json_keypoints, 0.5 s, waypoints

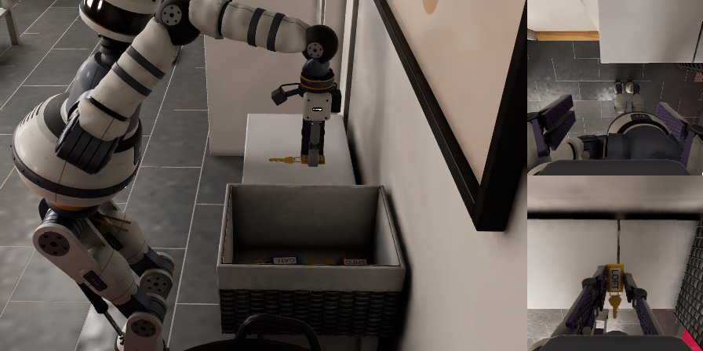R 482 -179 97, 0 0 -100, 0 -100 0, 27. L 279 122 247, 0 0 -100, 0 -100 0, 120. Camera 397 -1215 725, -1 83 -55, 100 2 0
{"right": {"points": [481.8, -178.7, 217.0, 481.5, -155.6, 96.9, 481.5, -202.8, 97.1]}, "left": {"points": [279.4, 122.4, 367.5, 279.4, 52.3, 247.6, 279.5, 192.2, 247.4]}}

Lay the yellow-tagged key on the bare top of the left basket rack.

{"right": {"points": [465.9, -105.0, 149.6, 466.0, -94.6, 29.7, 466.0, -114.6, 29.6]}, "left": {"points": [279.3, 122.0, 367.6, 279.4, 51.8, 247.7, 279.5, 191.8, 247.5]}}
